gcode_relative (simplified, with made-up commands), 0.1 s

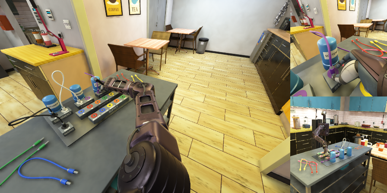R 507 -680 52, 70 6 -72, 8 -100 0, 11, tips 12 23 104, 13 55 105, 6 37 62, -8 34 55, -18 33 49. Base. Head -78 37. Camera 68 -89 506, 16 -78 -60, -98 -20 0

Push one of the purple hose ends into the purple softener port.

G91 G1 X3.9 Y1.0 Z1.2 A0.0 B0.0 C0.0 S9.8
M100 (thumb) 0.0 2.3 -0.1
M100 (index) -0.1 -2.1 -0.1
M100 (ring) 0.0 -1.1 0.5
